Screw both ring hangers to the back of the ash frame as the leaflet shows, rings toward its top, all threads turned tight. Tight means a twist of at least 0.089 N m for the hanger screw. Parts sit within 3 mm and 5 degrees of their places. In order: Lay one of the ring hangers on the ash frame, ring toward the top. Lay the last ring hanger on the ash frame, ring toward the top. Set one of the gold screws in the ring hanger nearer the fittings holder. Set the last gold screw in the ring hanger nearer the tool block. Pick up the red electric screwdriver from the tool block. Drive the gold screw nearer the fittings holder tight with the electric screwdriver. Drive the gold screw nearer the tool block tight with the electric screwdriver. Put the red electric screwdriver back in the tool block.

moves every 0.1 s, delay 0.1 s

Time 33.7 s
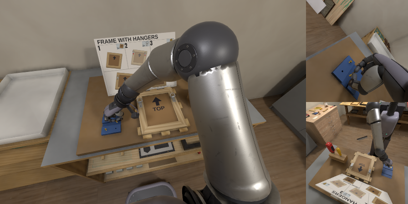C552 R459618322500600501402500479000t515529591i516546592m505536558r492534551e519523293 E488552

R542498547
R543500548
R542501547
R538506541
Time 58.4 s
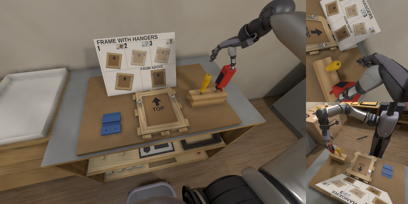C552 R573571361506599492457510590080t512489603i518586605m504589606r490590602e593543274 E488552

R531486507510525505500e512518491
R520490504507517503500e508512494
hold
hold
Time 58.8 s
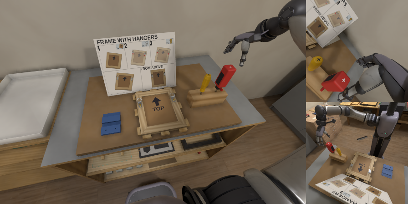C552 R581567363500600500479500598080t512489603i518587605m504589606r490590602e596548272 E488552

R500499500500501500500
hold
hold
hold
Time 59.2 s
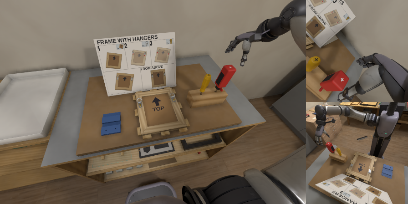C552 R581567364500600500479500598080t512489603i518587605m504589606r490590602e596548272 E488552

hold
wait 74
R499504497t500511502i500495501m500495500r500494500
R499510495i500488501m500488500r500487500
R499521493500501500500m500489500e509523495
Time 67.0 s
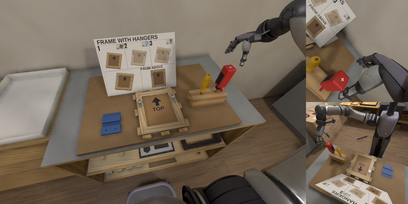C552 R581568363500600500479500598073t512497604i518581607m504584606r490583602e597549271 E488552

R499530492t500505500i500495499m500496500r500495500e511531494
R500538494m500497500r500498500
R500541496500501500500t500509500i500499500m500497499
R499539498t500501500i500500499m500498500
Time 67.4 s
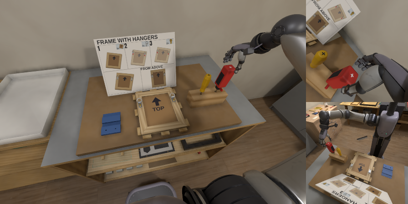C552 R581580361500600500480500598061t512503605i518576606m504577605r490578602e600558269 E488552

R499533499
R499525499i500501500
R499517500
R499509499
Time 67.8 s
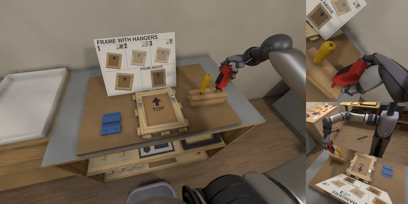C552 R581589361500600500481500598061t512503605i518576605m504577606r490577602e601563268 E488552

hold
hold
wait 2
R499499500t500504500i500496500m500495500r500495500
hold
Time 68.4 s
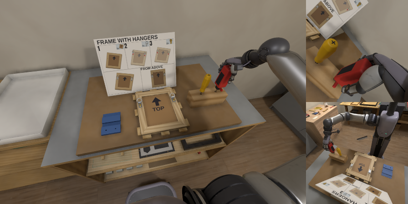C552 R581590361500600500481500598061t512503605i518576605m504576606r490577602e601563268 E488552

Rt500504500i500496500m500495500r500495500
Rt500504500i500496500m500495500r500495500
Rt500504500i500495500m500495500r500495500
Rt500504500i500496500m500495500r500495500
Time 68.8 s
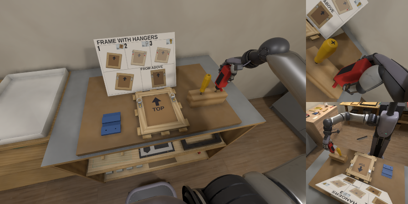C552 R581590361500600500481500598049t513508605i518571605m504569606r490570602e601563268 E488552

Rt500504500i500495500m500495500r500495500
Rt500504500i500495500m500494500r500495500
Rt500504500i500495500m500500499r500495500
Rt500504500i500495500r500495500
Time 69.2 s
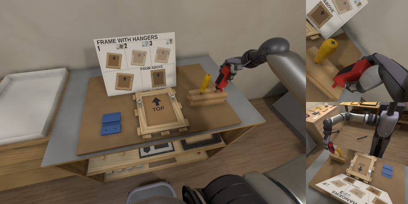C552 R581590361500600500481500598040t513512605i518565606m504564606r490564602e601563268 E488552

Rt500507499i500496499m500496499r500499500
Rt502522495i500488497m500491498r500497499
Rt503535488i499480494m500488497r500495499
Rt504538486i499478494m500488497r500494499
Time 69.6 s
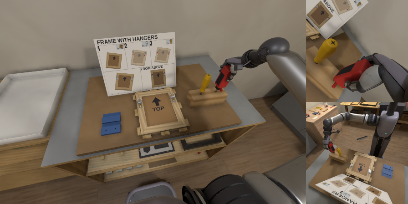C552 R581590361500600500481500598036t513514604i518563605m504563605r490562602e601563268 E488552

Rt503538485i499477493m500486496
hold
hold
hold
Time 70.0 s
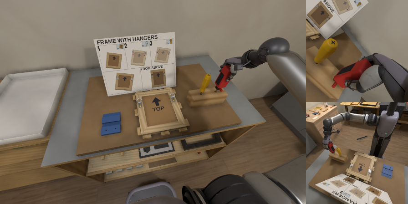C552 R581590361500600500481500598035t514515604i516563605m503563605r489562602e601563268 E488552

R499495499
R499490499
R499480499
R498468499
R498457499
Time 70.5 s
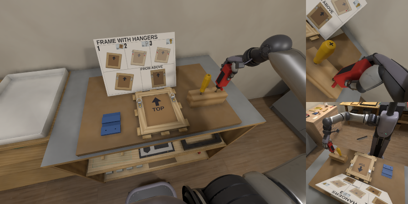C552 R581586361500600500481500598035t514515604i516563605m503563605r489561602e601561268 E488552

R497449498
R491447490500502500500t501538485r501494499
R482451479500503500500
R469467465500506500500e504508493
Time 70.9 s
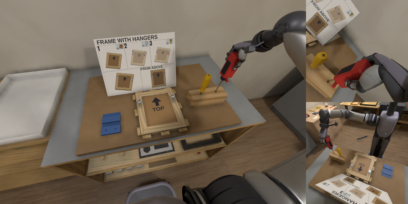C552 R579570359500600500482500598035t514515605i516563605m503563605r489561602e599555269 E488552

R459483455500507500500
R450495455500508500500
R442500461501507500500
R434503472500505500500
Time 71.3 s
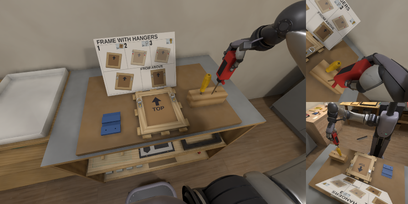C552 R565566346500600500490500600035t513515605i516563605m503563605r489561602e601559267 E488552

R429504482500503500500
R427505492500502500500t500538485
R426506499e479463524
R426506503e472461529
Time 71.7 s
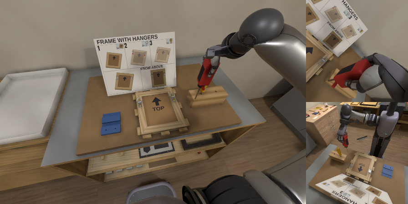C552 R542568342500600500493500600035t513515604i516563605m503563605r489561602e597550271 E488552

R426506504
R426505504
R426505504
R426504504
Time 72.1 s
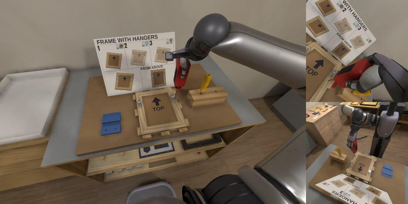C552 R518570343500600500493500600035t512515604i516563605m503563605r489562602e585537281 E488552

R426505504
R426505505
R428505504
R436509503
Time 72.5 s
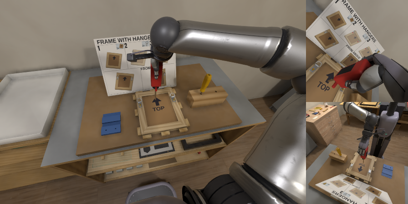C552 R495572345500600500493500600035t512515604i516563605m503563605r489562602e566527290 E488552

R449513502e456495518
R466516501
R482515500
R493510499
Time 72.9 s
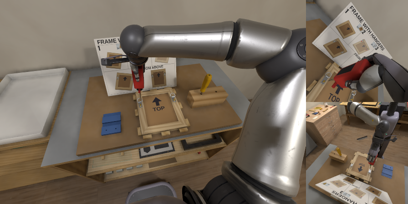C552 R482577346500600500493500600035t512515604i516563605m503563605r489562602e554526295 E488552

hold
hold
R499499499t500538485
R499499499
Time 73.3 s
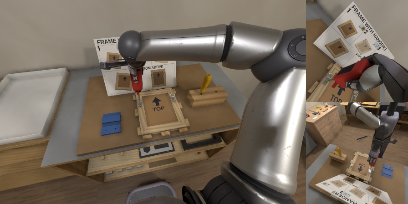C552 R481579346500600500493500600035t512515604i516563605m503563605r489562602e554526295 E488552

hold
R499501499499500500500
R500505499498500499500
R500507500
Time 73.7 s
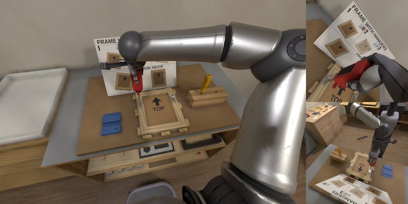C552 R481580346500600499493501600036t511515604i516563605m503563605r489562602e554527296 E488552

hold
hold
hold
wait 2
R499499499
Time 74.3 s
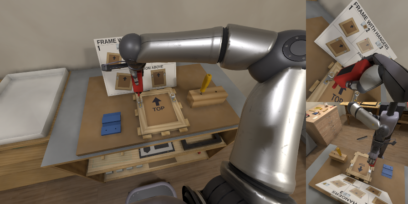C552 R481581346500600498493502600036t511515604i516563605m503563605r489562602e553527296 E488552

hold
R499500498
R499501498
R499501498t503538485i501478494r501493498
R499501499
hold
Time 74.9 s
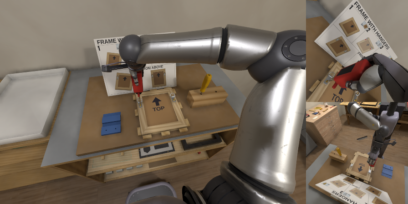C552 R481582346501600498493502600036t511515604i518563605m503563605r489562602e553527296 E488552

hold
hold
R499499498
R499501498
R499504498
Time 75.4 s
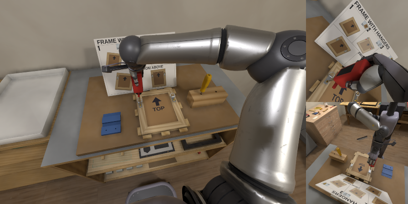C552 R481583346500600498493502600036t511514604i519562605m503563605r490562602e553527296 E488552

R499506498t504538485
R499507499
R499507499499501500500
hold
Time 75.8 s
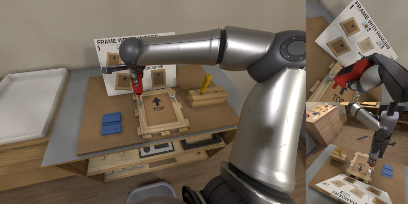C552 R481583346500600499493501600036t511514604i519562605m503563605r490562602e553527297 E488552

hold
hold
Rt505539485r500494499
R500507500
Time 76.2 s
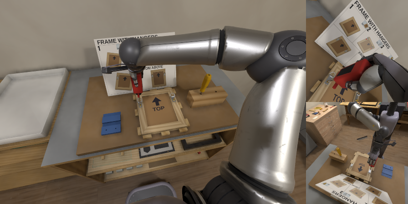C552 R481584346500600499494501600036t511514604i519562605m503563605r490561602e553527297 E488552

hold
hold
R500506499499501499500
hold
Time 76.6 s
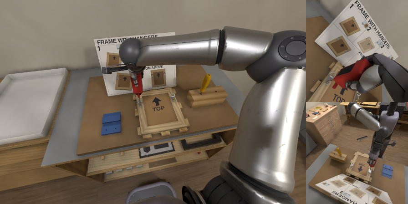C552 R481584346500600499494501600036t511514604i519562605m503563605r489561602e553528297 E488552

R500506499
hold
R500506500
R500506500499501500500t506539485i498479494r501494499
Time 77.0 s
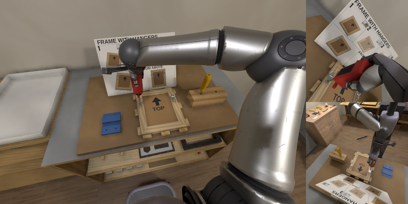C552 R481584346500600499495502600036t511514604i519562605m503563605r489561602e552527297 E488552

hold
hold
R499506499
hold
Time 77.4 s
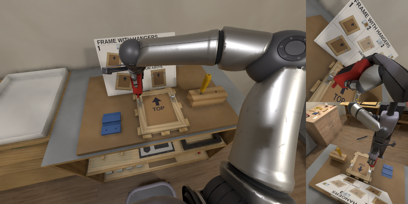C552 R481584346500600498496502600035t515514605i517562605m503562605r489560602e552527297 E488552

R499506499
R500506500t501539485r501495499
R500506500
R500506500499501499500
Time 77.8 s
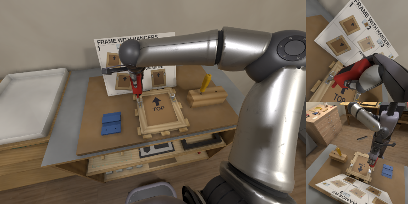C552 R481585346500600498496502600035t515514605i517562605m503562604r489560602e552528297 E488552

hold
hold
R499506499t500539485
hold
